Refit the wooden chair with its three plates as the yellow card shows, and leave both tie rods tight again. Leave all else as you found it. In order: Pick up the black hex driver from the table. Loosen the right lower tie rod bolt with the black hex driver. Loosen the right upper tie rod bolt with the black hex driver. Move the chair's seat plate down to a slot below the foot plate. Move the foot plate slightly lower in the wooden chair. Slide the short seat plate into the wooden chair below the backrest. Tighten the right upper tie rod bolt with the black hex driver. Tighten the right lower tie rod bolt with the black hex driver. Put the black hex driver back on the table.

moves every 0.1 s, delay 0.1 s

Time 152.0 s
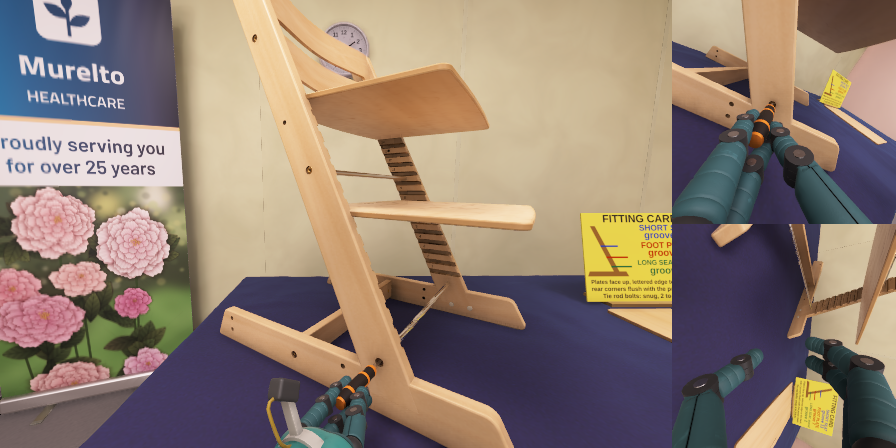C507 R605536312482550585489413549046t500468645i512531647m488532646e639481196 L509563328554506584578459453000t500490649i512464658m488488656e426559225 E505507

Lm500520494
Lt500455460i500564480m500519494
Li500566479
Lt500455458
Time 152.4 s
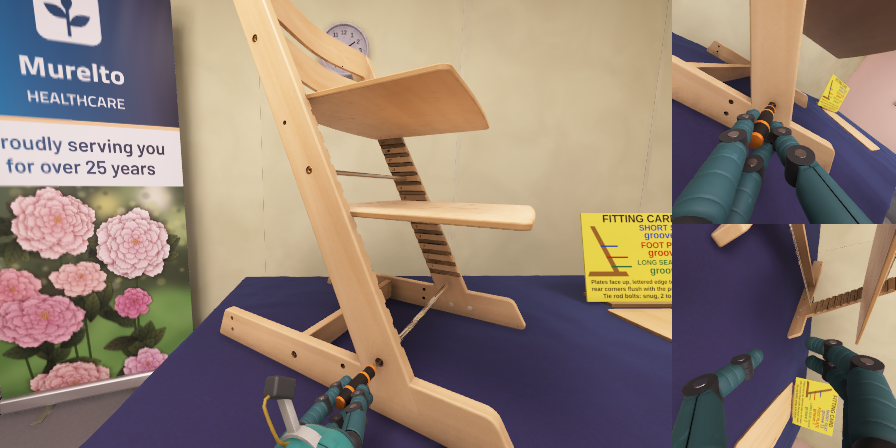C507 R605536312482550585489413548046t500468645i512531647m488532646e639481196 L509562329554506584576454455000t500491649i512464658m488489656e426559225 E505507

L501500505497499496500m500518494
L501499505494498492500t500454456i500564480
L501499505492498490500t500454455i500566479m500516495
L500499505492498489500t500454454i500564480m500517495
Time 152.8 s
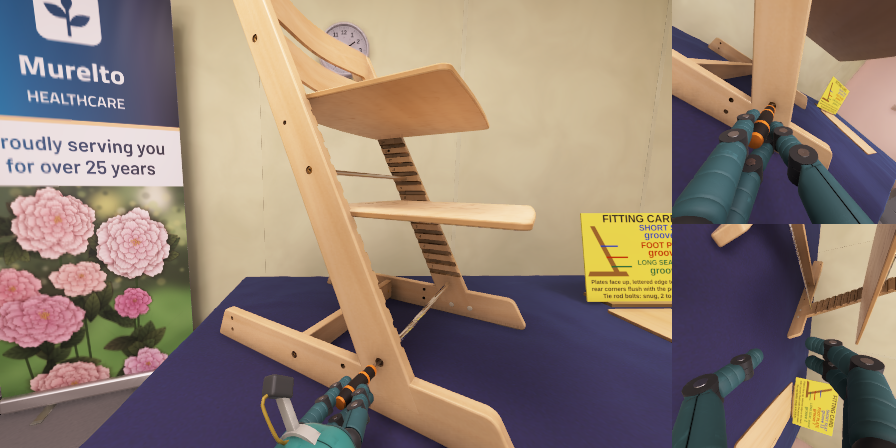C507 R605536312482550585489413548046t500468645i512531647m488532646e639481196 L509562329553506584574449457000t500491649i512464658m488489656e426559225 E505507

L500499506493499490500i500566479
Li500564480
Lt500455454i500566479
Lt500456453i500565480m500515495
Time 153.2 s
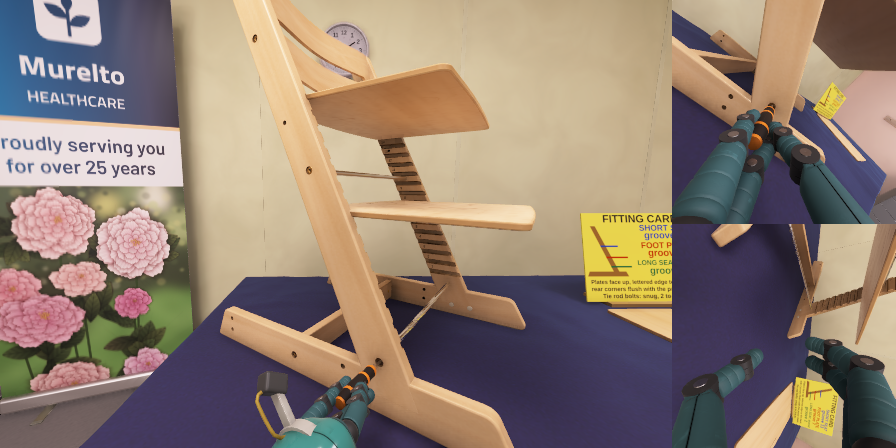C507 R605536312482550585489413548046t500468645i512531647m488532646e639481196 L509561329553506584570441460000t500490648i512464658m488491656e426559225 E505507

Lt500456454i500566479m500514496
L501501504497499497500t500456453i500564480
L501500505494499494500t500456455i500566479m500513496
L500499505493500491500t500454452i500564480m500513496e495497509
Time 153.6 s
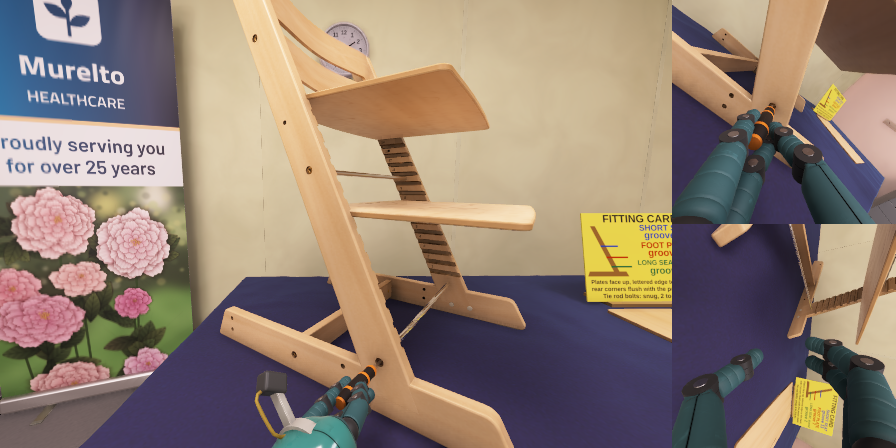C507 R605536312482550585489413549046t500468645i512531647m488532646e639481196 L509561329553507585569438462000t500490648i512464658m488491656e427559225 E505507

L500499505493500490500t500455453i500564480e493496510
L500500505494500492500t500458458i500565479m500512496e495497509
L500501505496500495500t500457457m500511497e497498507
Lt500459459i500564480e499499505
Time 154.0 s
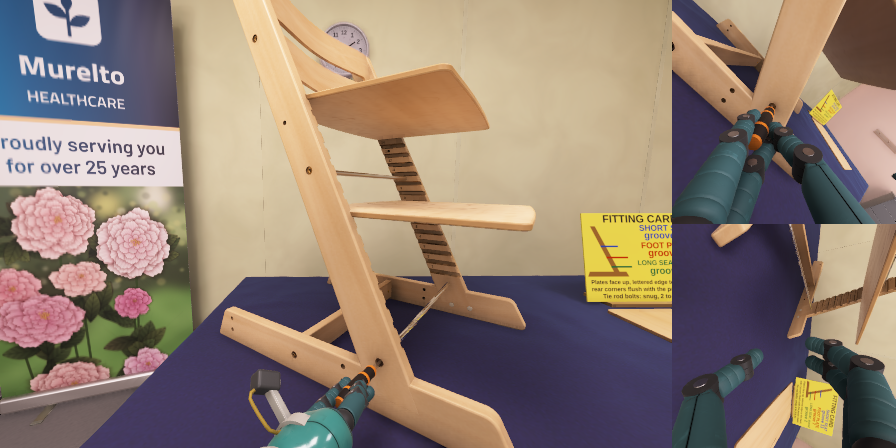C507 R605536312482550585489413549046t500468645i512531647m488532646e639481196 L508560329553508584563429467000t500489648i512465658m488491656e424558227 E505507

Lt500457458
Lt500459460m500512496
L501501505496501495500t500457457
L500500505494501492500t500460462m500511497e493496511
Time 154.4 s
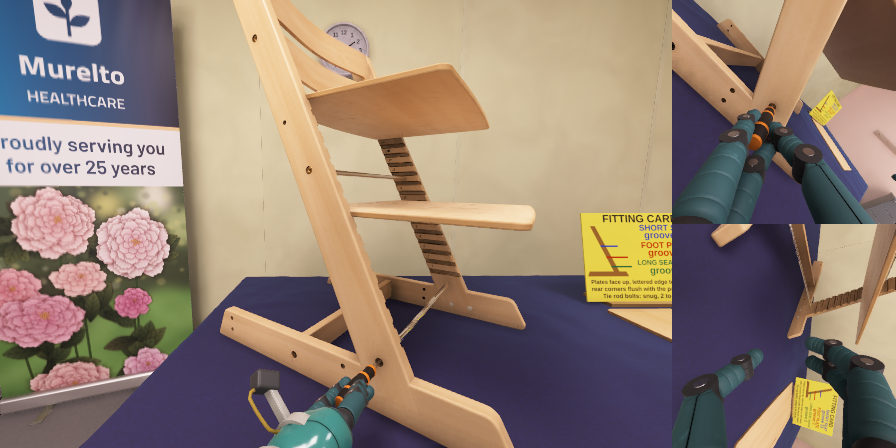C507 R605536312482550585489413548046t500468645i512531647m488532646e639481196 L508560329553507584562429467000t500490648i512465658m488491656e424558227 E505507

L500499505492501490500t500459460m500508498e490495513
L499499506491501489500t500460462e490494513
L499499506492501490500t500459461m500506499e493495511
L500500505m500506499e495496508
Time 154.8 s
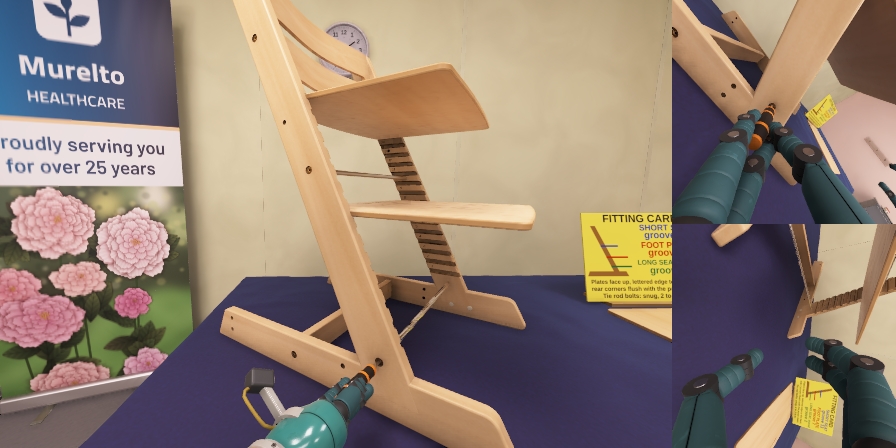C507 R605536312482550585489413548046t500468645i512531647m488532646e639481196 L508559330554508584555422472000t500489648i512465658m488490656e421557230 E505507

Lt500463466m500506499e497497507
Lt500462465
Lt500464468
L500500505495501493500t500463466m500504499
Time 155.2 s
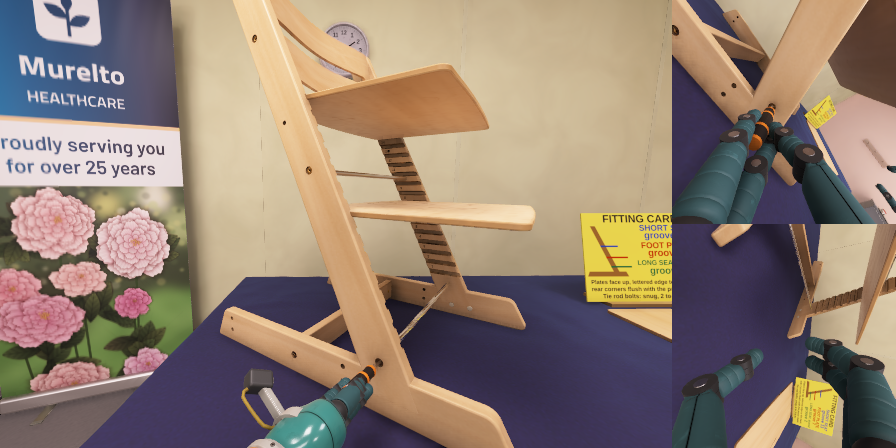C507 R605536312482550585489413549046t500468645i512531647m488532646e639481196 L508559330554508584555421473000t500490648i512465658m488490656e421557230 E505507

L500499505492501489500t500462465e495497508
L499499506490501487500t500463466m500501500e491495512
L499499506490502486500m500499500e490494513
L499499506491502487500t500466470m500498500e492495510
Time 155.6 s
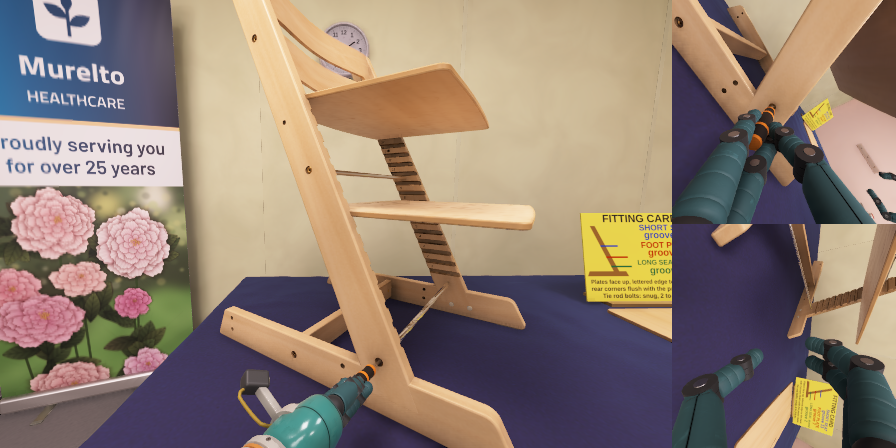C507 R605536312482550585489413548046t500468645i512531647m488532646e639481196 L507559330554508584548416477000t500490648i512465658m488490656e420556231 E505507

Lt500465470m500497500e495496508
hold
Lm500494501
Lm500494501
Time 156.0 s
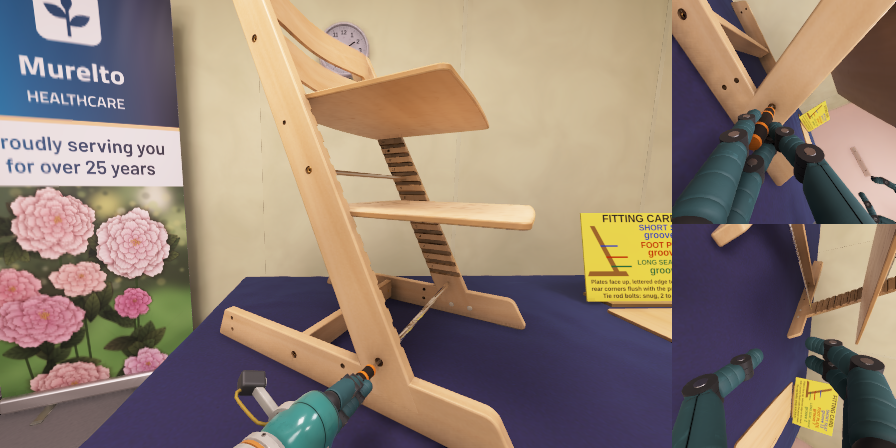C507 R605536312482550585489413548046t500468645i512531647m488532646e639481196 L507559330555509583545413480000t500490648i512465658m488492655e418555232 E505507

L500500505494501491500
L500500505492501488500m500493501e495496508
L499500506490502486500m500492501
L499499506489502485500
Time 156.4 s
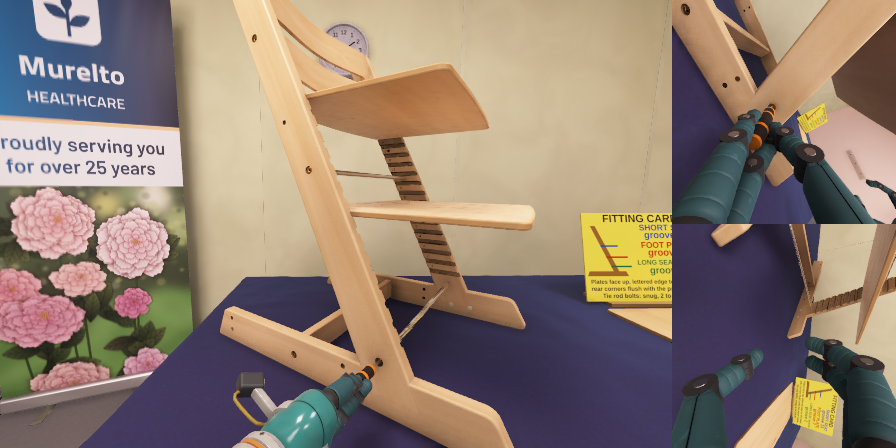C507 R605536312482550585489413548046t500468645i512531647m488532646e639481196 L507559330555508583540410483000t500490648i512465658m488491656e418555233 E505507

L499500506491501487500
L500500505494501490500m500491502e497497505
Le497497506
Li500565479m500491502
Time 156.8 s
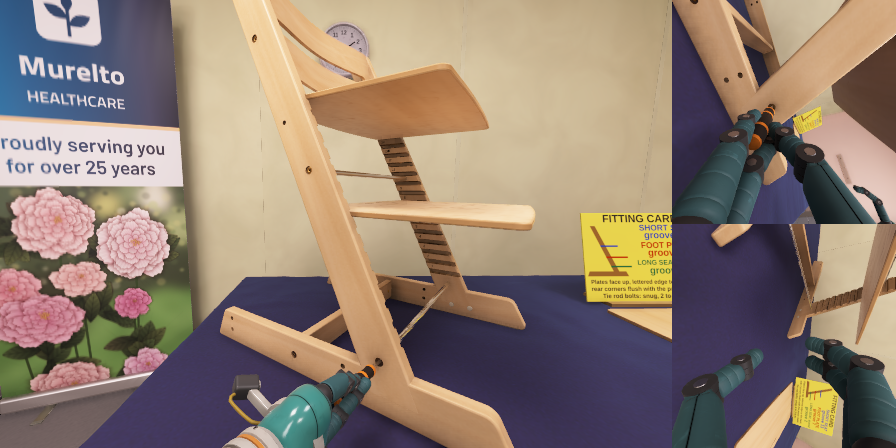C507 R605536312482550585489413548046t500468645i512531647m488532646e639481196 L506558331556509583533406488000t500490648i512465658m488491656e416554234 E505507

Li500563480m500493501
L501500505494502492500m500494501
L500500505492502488500i500563480m500496501
L499500506490501486500m500489501e495496507
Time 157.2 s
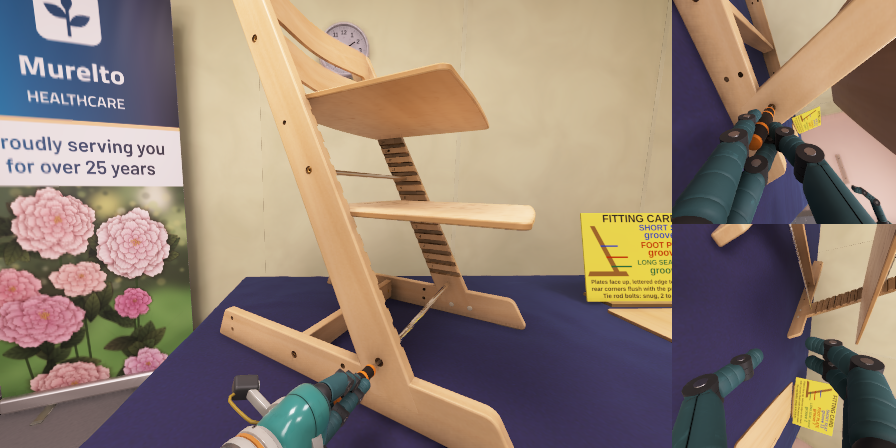C507 R605536312482550585489413548046t500468645i512531647m488532646e639481196 L506558331556509582531405489000t500490648i512465658m488489656e416554234 E505507

L499500506489501485500m500492501e493494511
L500500506491502487500m500488502e494495509
Lt500466470m500484502
Lm500482502
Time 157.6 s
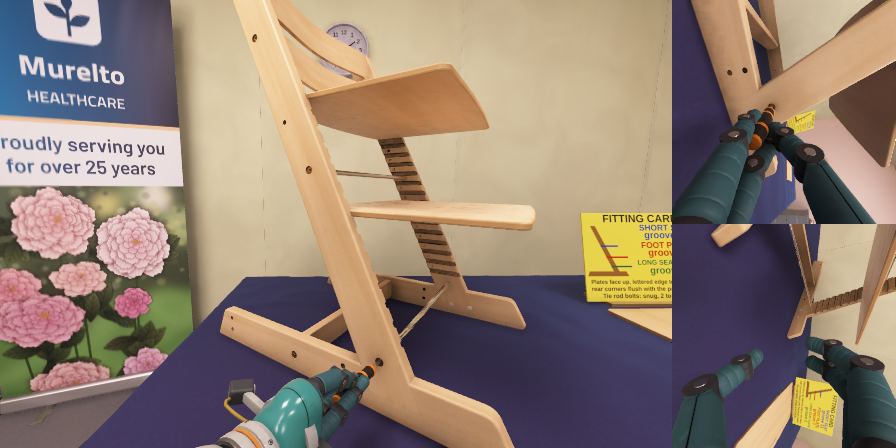C507 R605536312482550585489413549046t500468645i512531647m488532646e639481196 L505558332557509582520402496000t500490648i512465658m488490656e414553236 E505507

Lm500483501
Lm500483501
L500500505494501491500
L499500506489501485500m500480501e498497504
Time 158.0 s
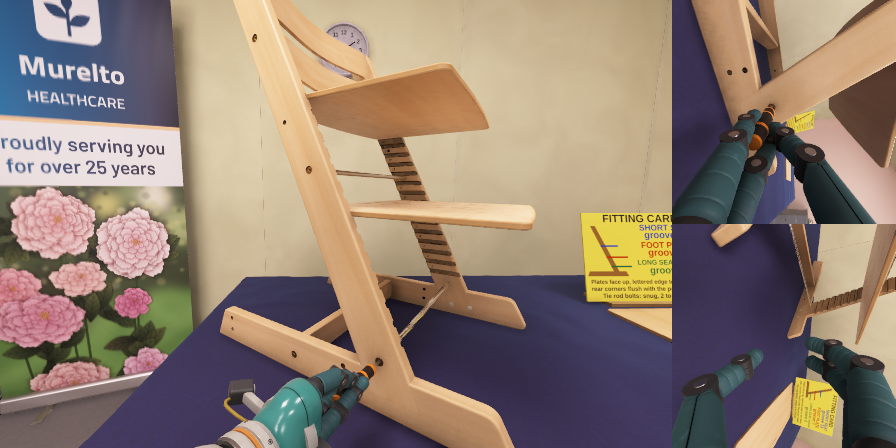C507 R605536312482550585489413548046t500468645i512531647m488532646e639481196 L505558332557508582519402497000t500490648i512465658m488488656e414553236 E505507

L498501507486501480500m500481501e496496505
L497501507486501479500m500478501e497497504
L497501507486501479500t500466471m500480501e498498503
L497501507486501479500m500478501e499499502
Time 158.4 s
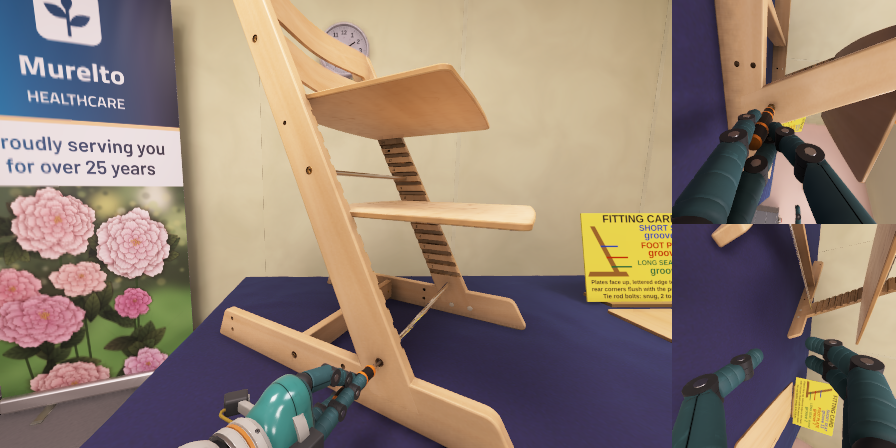C507 R605536311482550585489413549046t500468645i512531647m488532646e639481196 L504558333559508580499401511000t500490648i512465658m488488656e413552237 E505507

L498501507488501483500m500480501e500500501
L500501505493501489500m500478501e502500501
L501501505496501493500m500480501e502500501
Lt500467471m500478501
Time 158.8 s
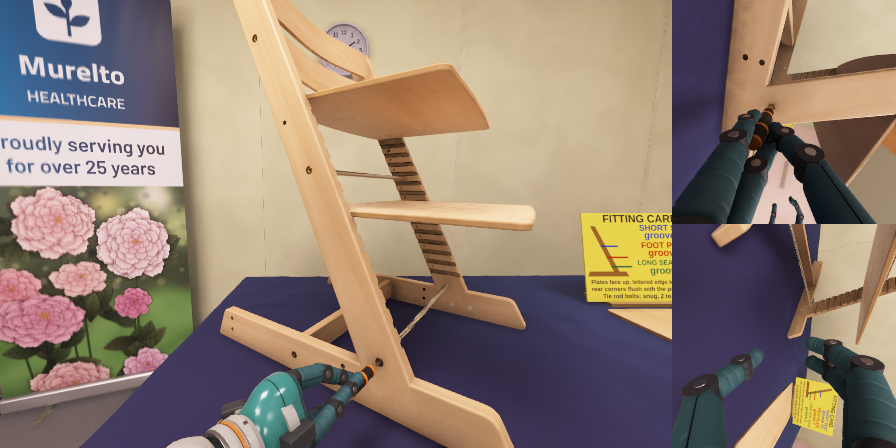C507 R605536312482550585489413548046t500468645i512531647m488532646e639482196 L502559333560507580485403520000t500490648i512465658m488488656e412552237 E505507

L502500504m500480501
Lm500478501
L501501505495501492500m500480501
L499502506491501486500m500478501
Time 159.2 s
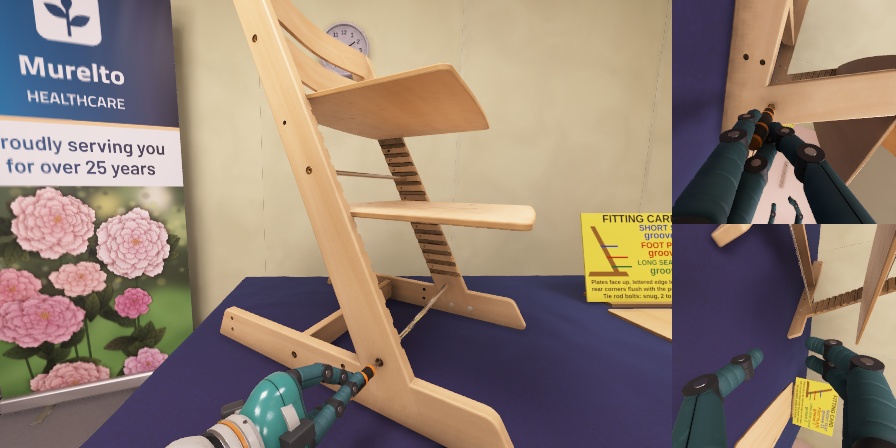C507 R605536312482550585489413549046t500468645i512531647m488532646e639481196 L502559333560507579484404521000t500490647i512465658m488488656e411551237 E505507

L498502506488501481500m500480501e504502498
L498503507487500480500m500478501e503502499
L498503507487500480500t500467472m500480501e504503499
L498503506487501480500m500478501e506504497
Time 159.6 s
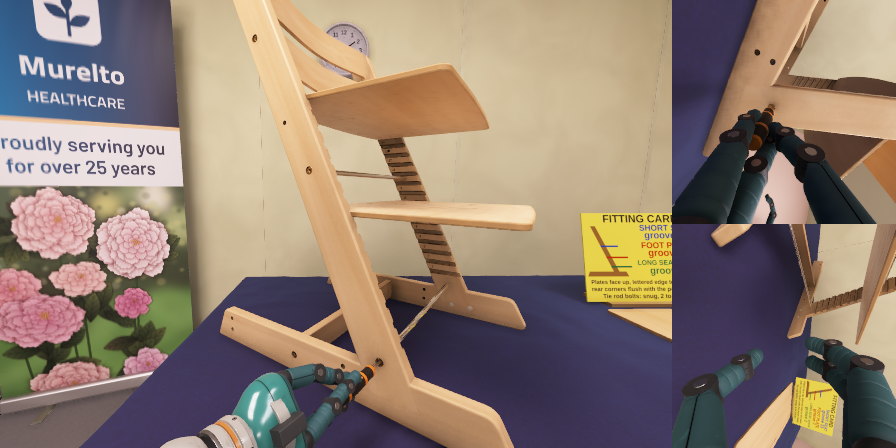C507 R605536312482550585489413549046t500468645i512531647m488532646e639481196 L501559334562506579465413534000t500490647i512465658m488488656e411552236 E505507

L499503506490501484500m500480501e507503497
Lm500478501e506502498
L502500504497500495500m500479501
L502500504m500478501
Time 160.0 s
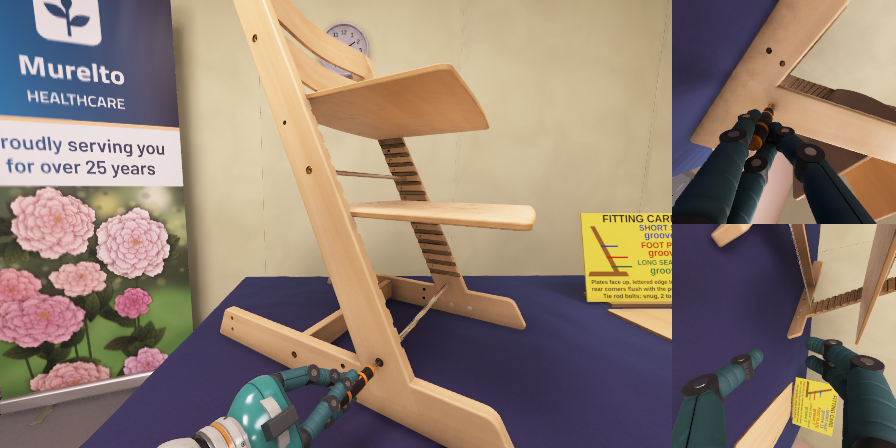C507 R605536312482550585489413549046t500468645i512531647m488532646e639481196 L500560335563505578453422543000t500490647i512465658m488488656e412552235 E505507

Lt500468472m500479501
L501501504497500494500m500478501
L501502505494500490500m500479501
L501502505494500489500m500478501
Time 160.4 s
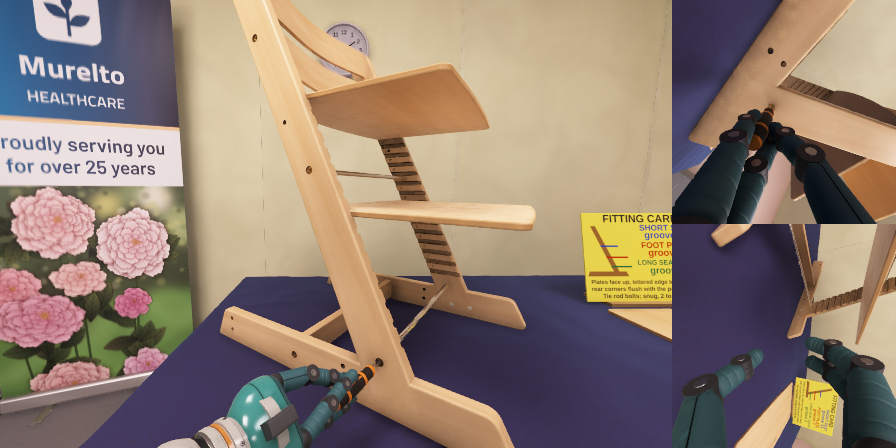C507 R605536312482550585489413549046t500468645i512531647m488532646e639481196 L500560335563505578451425544000t500490647i512465658m488488656e412553235 E505507

L501501504496500492500m500479501
Lt500468473m500478501
L502500504m500479501
Lm500478501
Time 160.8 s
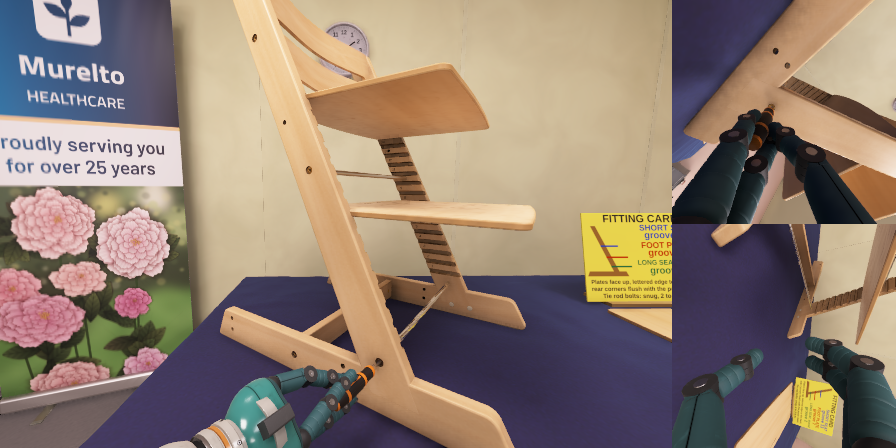C507 R605536312482550585489413549046t500468645i512531647m488532646e639481196 L500561335563504577447430547000t500490647i512465658m488488656e413553234 E505507

L502500503499500498500m500479501
L501500502500500499500m500478501
Lm500479501e501500501
L501500502500500498500m500478501
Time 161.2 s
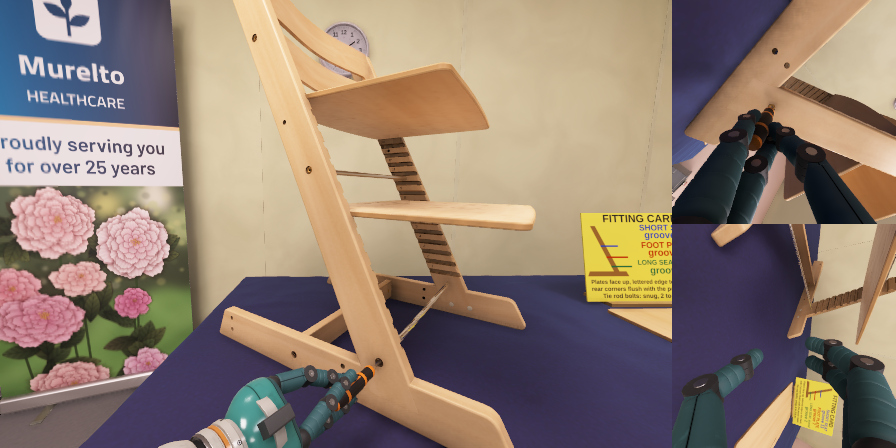C507 R605536312482550585489413549046t500468645i512531647m488532646e639481196 L500561335563504577447429547000t500490647i512465658m488489656e413553234 E505507

Lt500469473m500479501
Lm500478501
Lt500466476m500479501
Lm500477501
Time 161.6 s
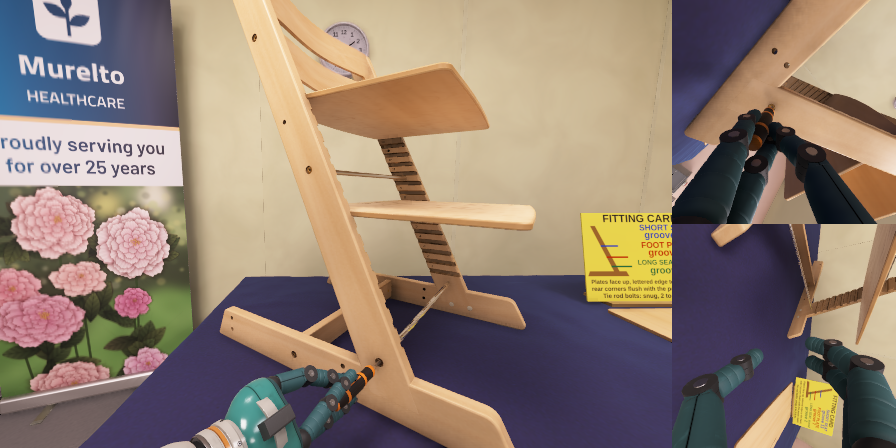C507 R605536312482550585489413549046t500468645i512531647m488532646e639481196 L500561335563504578448428546000t500490647i512465658m488489656e412553235 E505507

Lm500479501
Lt500491491i500508500m500477501
Lt500513501i500490498m500486501
Lt500517502i500490498
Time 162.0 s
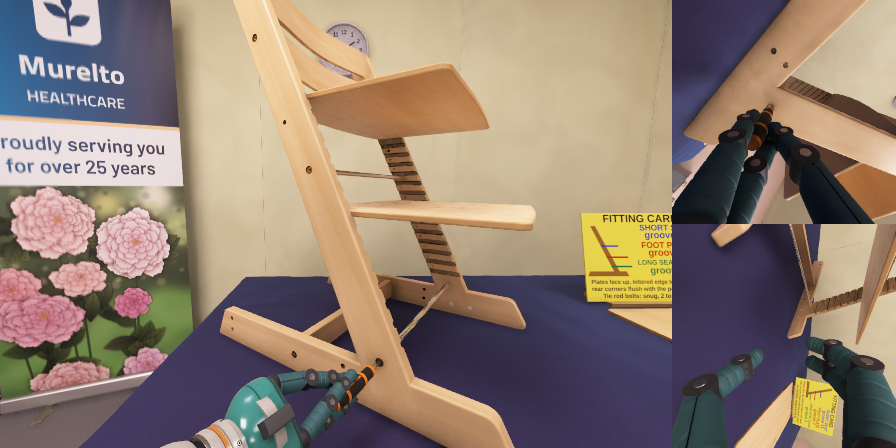C507 R605536312482550585489413549046t500468645i512531647m488532646e639481196 L499560335563504578447428546000t500489648i512463658m488487657e412553234 E505507

Lt500515503i500490498
Li500490497
Lt500502502i500490497m500488501
Li500490496
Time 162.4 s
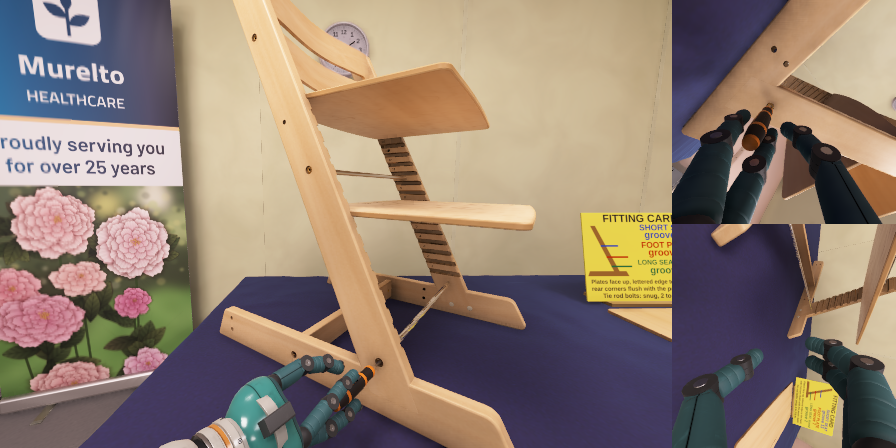C507 R605536311482550585489413549046t500468645i512531647m488532646e639481196 L500560335563503577446430547019t500505650i512452655m488485657e413553234 E505507

Li500493497
Li500499498
Lt500499500i500504499m500489501
Li500506499
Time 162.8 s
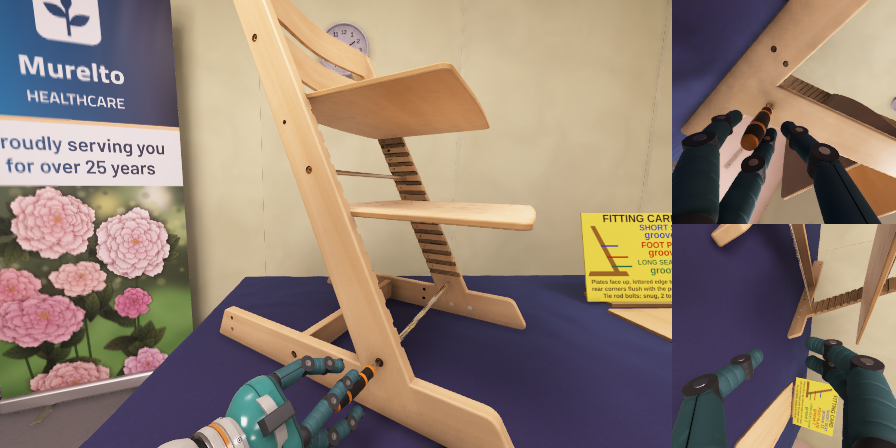C507 R605536311482550585489413549046t500468645i512531647m488532646e639481196 L500560336563503577446430547023t500505652i512446652m488484657e413553234 E505507

hold
Lt500499500
L500503499
L498503497
L494502493
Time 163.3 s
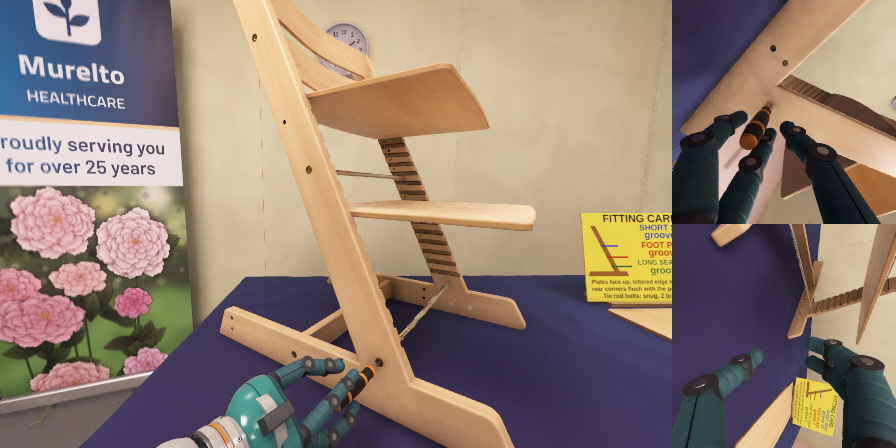C507 R605536311482550585489413549046t500468645i512531647m488532646e639481196 L500560335563503577446430547020t500504652i512451651m488483657e413553234 E505507

L490502488m500489500
L487502484501500502500m500489500
L487502481502500504500m500489500
L490503482505499508500
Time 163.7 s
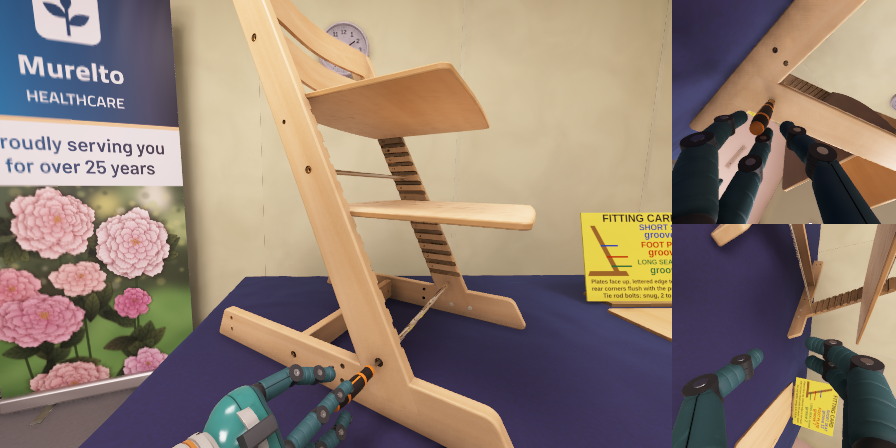C507 R605536312482550585489413549046t500468645i512531647m488532646e639481196 L496560330563503577447429546022t500504652i512451651m488479658e409553230 E505507

L496503485510498514500
L501503488514498520500m500489500
L506502492517498524500m500489500
L508501495519498527500i500499499m500489500
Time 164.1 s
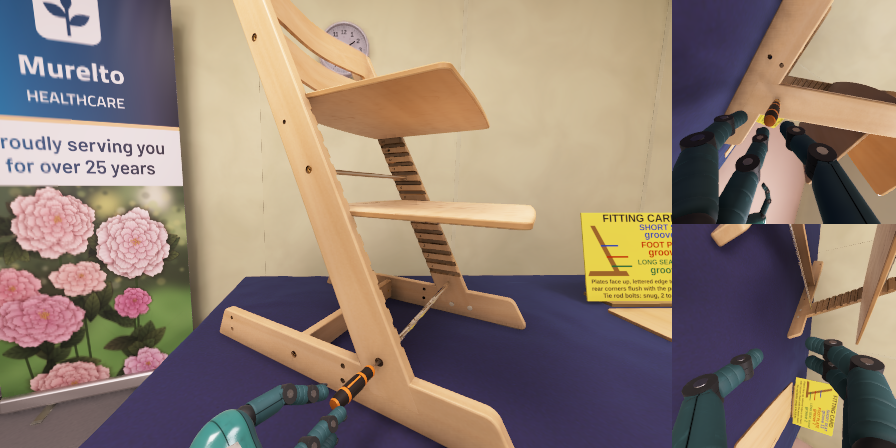C507 R605536312482550585489413549046t500468645i512531647m488532646e639481196 L495561324560505580465412532024t500504652i512451651m488474658e406553225 E505507

L508501496520499528500i500499497m500489500
L507500496519500528500i500498497m500489499
L506500496519500527500i500498497m500489499
L505501496519500528500m500489498
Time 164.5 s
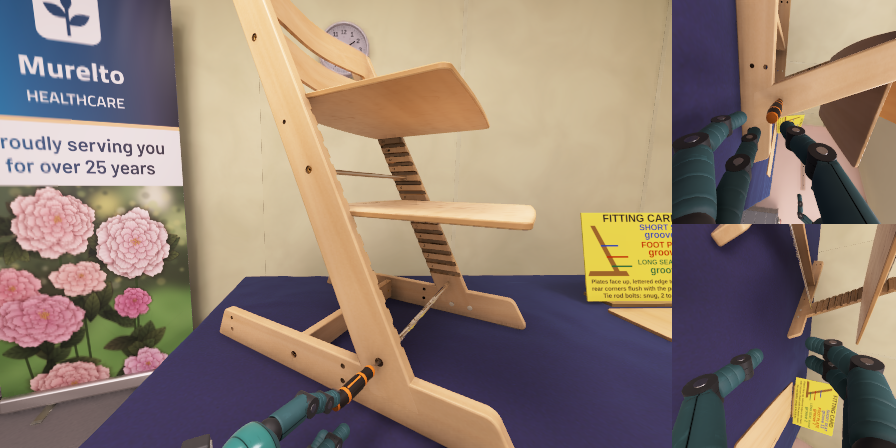C507 R605536312482550585489413549046t500468645i512531647m488532646e639481196 L498561322556505582505400503030t500504652i512450648m488463658e404551230 E505507

L505502496519500528500m500489498e495491518
L505502497519501528500m500490497
L505504497519501528500m500490497
L504504497519500528500m500490496
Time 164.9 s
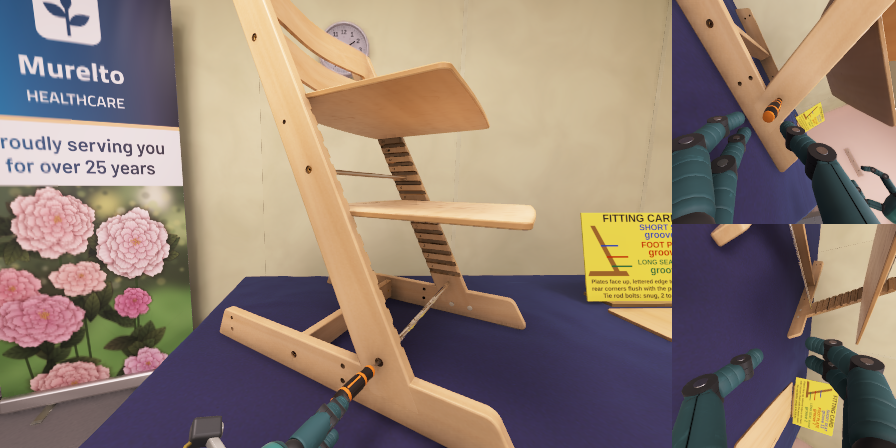C507 R605536312482550585489413549046t500468645i512531647m488532646e639481196 L500562320554504584546415475036t500504652i512449647m488452655e402548237 E505507

L504504497519500528500m500490496
L504505498519501528500m500490495
L503506498519501528500
L502506499519500527500m500498497
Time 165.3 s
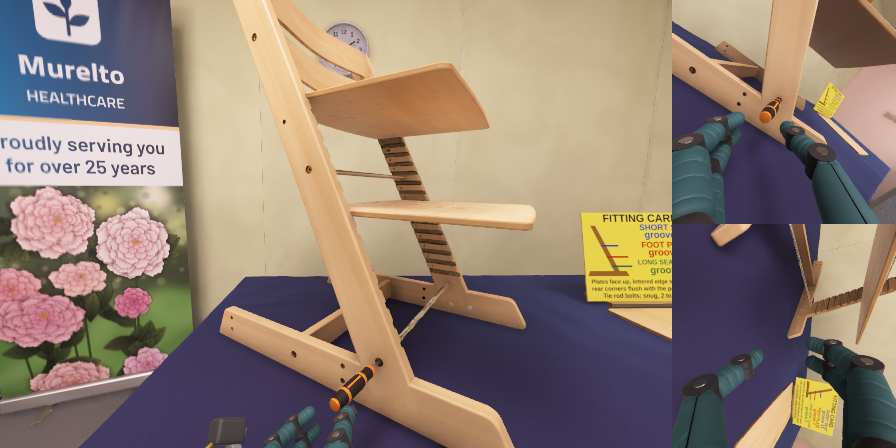C507 R605536312482550585489413549046t500468645i512531647m488532646e639481196 L502564319553502585575452455042t500504652i512449647m488441651e403546241 E505507

L501507499519500527500m500503498e502496510
L501507499519500528500m500505499e502495511
L500506500519500528500m500507499
L500506501519500528500m500508499
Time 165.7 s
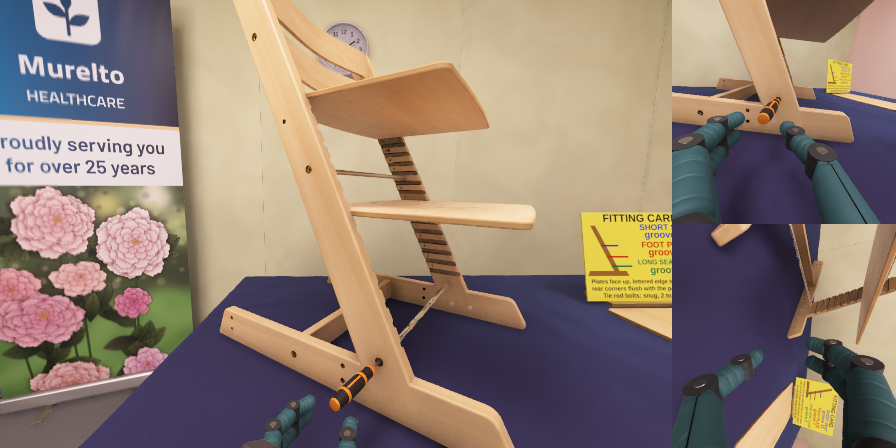C507 R605536312482550585489413549046t500468645i512531647m488532646e639481196 L502567319552500585585501448041t500504652i512449647m488443648e404544245 E505507

L499507501519501528500m500508499
L498507501519501528500m500506499
L497506502519500528500m500503499e500495508
L497505502518500526500e500494508
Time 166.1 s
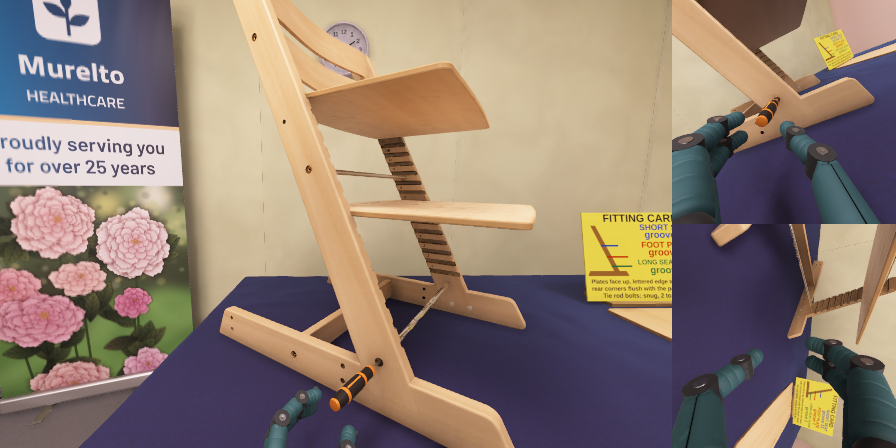C507 R605536312482550585489413549046t500468645i512531647m488532646e639481196 L502570319553497585574550455036t500504652i512449647m488452647e405543248 E505507

L497504502516500523500e500495506
L497503502512500518500e500497504
L499503501508500513500
L500502500504500507500
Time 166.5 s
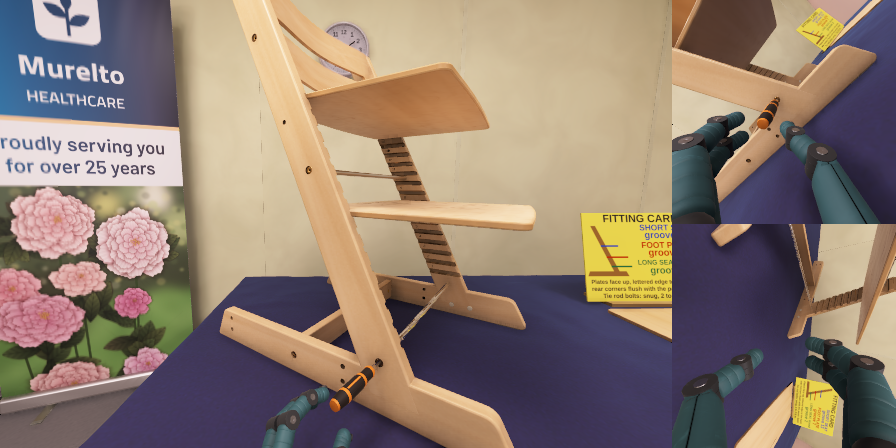C507 R605536311482550585489413549046t500468645i512531647m488532646e639481196 L500571320554496584553579470036t500504652i512449647m488452647e405541251 E505507

hold
L500500500500500500500
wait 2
L500501503500501500500
L500503506500503500500
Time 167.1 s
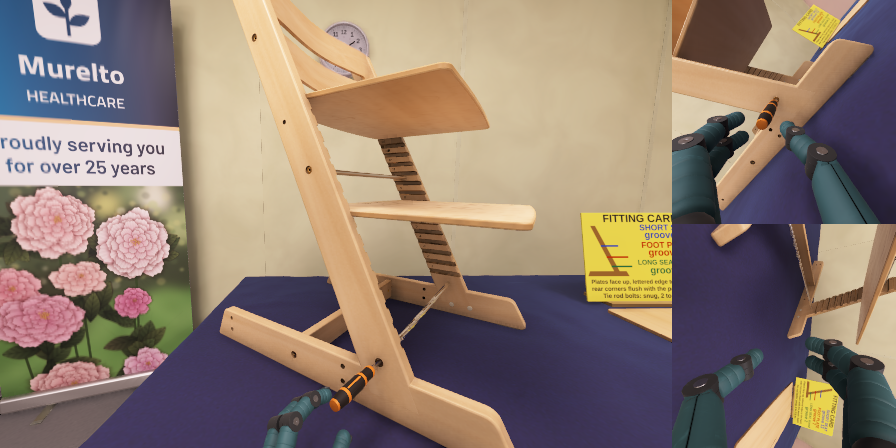C507 R605536311482550585489413549046t500468645i512531647m488532646e639481196 L500572320554496584550582472036t500504652i512449647m488452647e405541251 E505507

L502504510500504500500
L504503513500504500500
L507502515500503500500
L509500516500502500500
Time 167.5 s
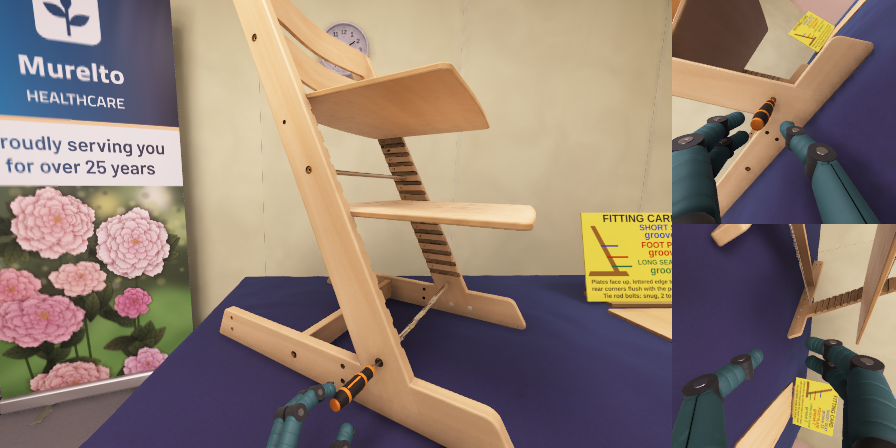C507 R605536311482550585489413549046t500468645i512531647m488532646e639481196 L502573325559496581548582469036t500504652i512449647m488452647e406539254 E505507

L509499514
L507498511
L504500507
L503500505
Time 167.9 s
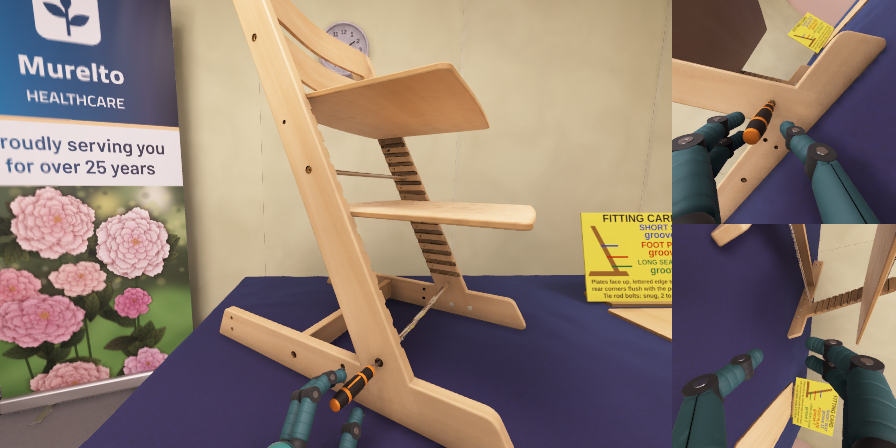C507 R605536311482550585489413549046t500468645i512531647m488532646e639481196 L505573331560496580548582469036t500504652i512449647m488452647e410539257 E505507

hold
hold
hold
L499498499e497497503
L498497499
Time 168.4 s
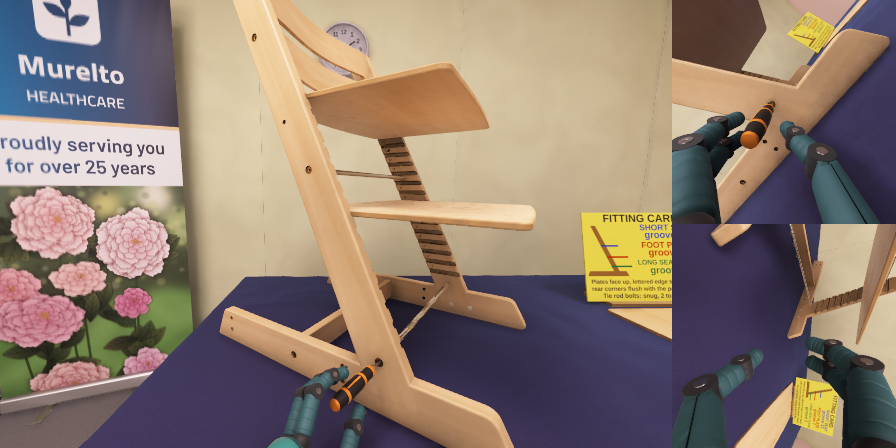C507 R605536312482550585489413549046t500468645i512531647m488532646e639481196 L506573331560496580548582468036t500504652i512449647m488452647e411539258 E505507

L499497500
hold
hold
hold
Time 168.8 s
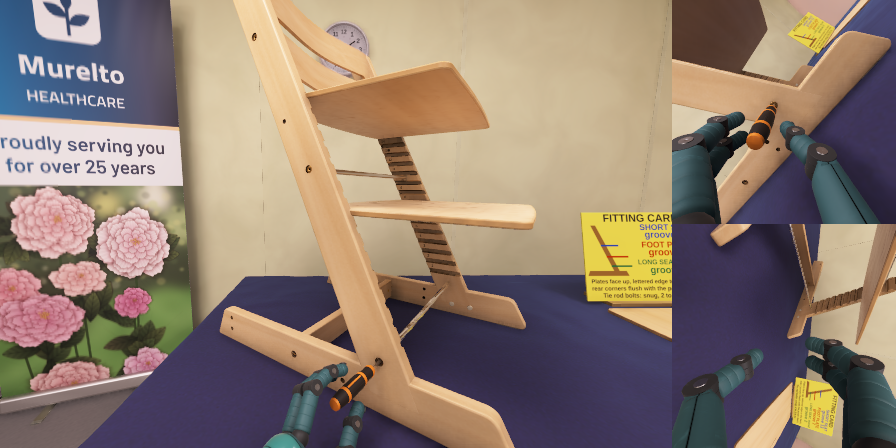C507 R605536312482550585489413549046t500468645i512531647m488532646e639481196 L505571331560496580548582468036t500504652i512449647m488452647e410537259 E505507

Lt500486496i500511505m500511505
Lt500461482i500536509m500534509
Lt500458479i500540508m500537508
Lt500466480m500531504
Lt500469480i500534499m500524498
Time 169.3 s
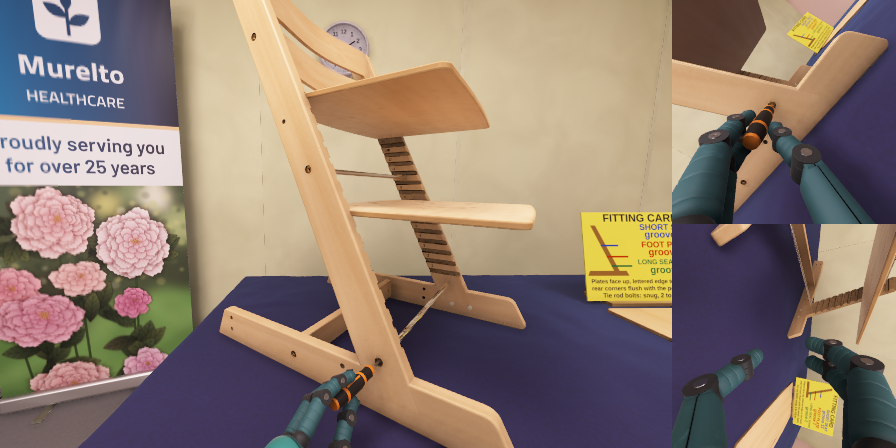C507 R605536312482550585489413549046t500468645i512531647m488532646e639481196 L506572331560496580548582468007t500489648i512459656m488471656e410538259 E505507

Lt500467478i500536497m500516498
Lt500465476i500541496m500515498
Lt500461472i500544495m500515497
Lt500459469i500546494m500516497
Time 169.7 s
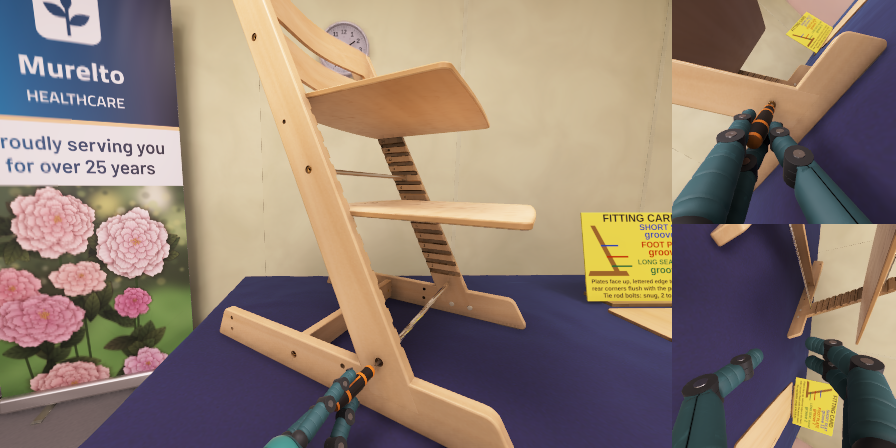C507 R605536312482550585489413549046t500468645i512531647m488532646e639481196 L505572331561497580547582467002t500490649i512460657m488481657e410537259 E505507

L500499501t500457466i500549492m500515497
L500501501t500456466i500550493m500515497
L500503500t500455464i500556489
L500503499t500456465
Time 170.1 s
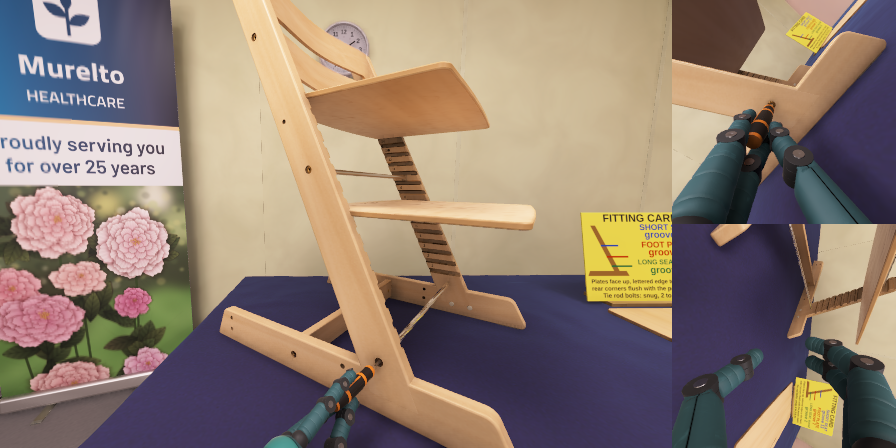C507 R605536312482550585489413549046t500468645i512531647m488532646e639481196 L505572331561497579547582467001t500489649i512459657m488484657e410537259 E505507

L500502499501498500500t500455463i500564486m500515496
L502502497501495500500t500455462i500563485m500515496
L505502495501493499500t500455460i500566483
L505503495501494499500t500455461i500567482
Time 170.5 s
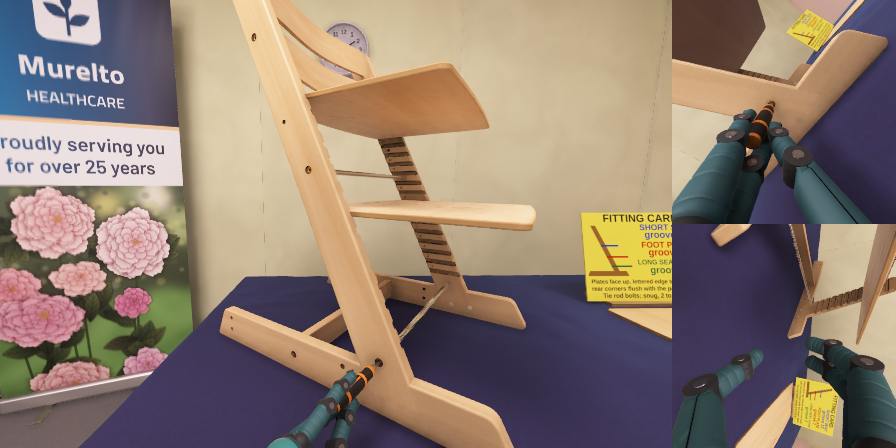C507 R605536311482550585489413549046t500468645i512531647m488532646e639481196 L506572331558497581548582468000t500489648i512460657m488487656e411539258 E505507

L504502496501497500500t500455458i500565484m500515496
L504502498502499502500i500568481
L506502501503500502500t500454456i500567483
L507502500501500499500t500454456i500569480
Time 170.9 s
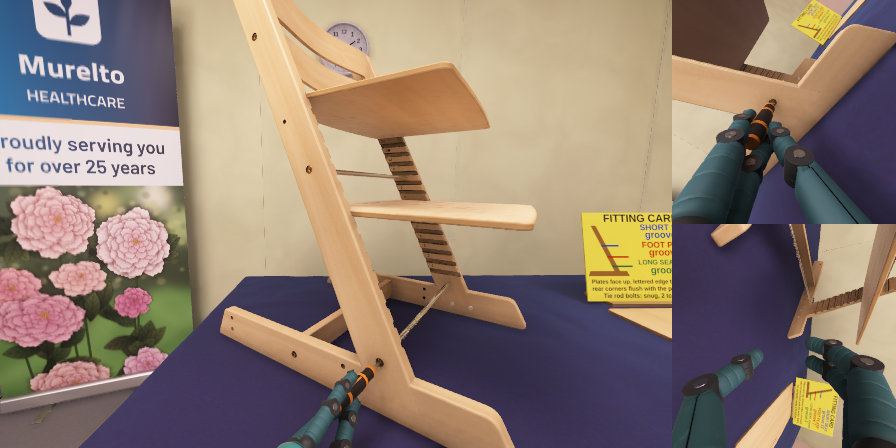C507 R605536311482550585489413549046t500468645i512531647m488532646e639481196 L506572331555497584549582471000t500489649i512460657m488488656e412540257 E505507

L507501500498499496500t500454454i500568482
L506502500499499498500i500570479
L506502500501500502500t500454453i500569480
Lt500454452i500571478
